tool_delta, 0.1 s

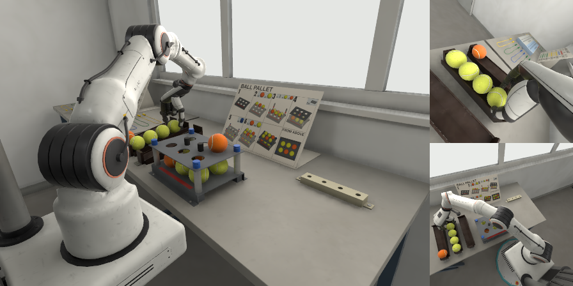R -217 339 1152, 0 100 0, -85 0 53, 38, tips 22 25 176, 21 106 178, 9 62 105, -15 58 93, -30 55 84. Base. Camera 436, -2 37 93, 100 4 0

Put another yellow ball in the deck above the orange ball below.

R500500500500500500483t500507499i501493499m500499496r500500496l501501497 B500500500
